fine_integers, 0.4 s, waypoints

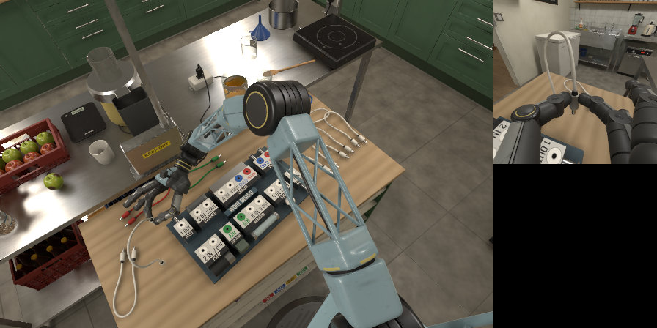R 740 80 184, -17 94 -30, 98 18 1, 8, tips 0 -17 175, 30 95 176, 0 14 177, -30 95 176. Base. Camera 194 151 1087, 40 -38 -83, -76 -65 -7
74022,8049,18355,-12743,-15328,-9414,849,0,-1738,17450,3035,9476,17629,0,1440,17692,-3034,9468,17634,0,0,0

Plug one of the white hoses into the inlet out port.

73453,2953,21778,-13208,-12642,-11922,0,0,1203,15810,3034,9449,17640,0,-3057,14794,-3034,9440,17645,0,0,0
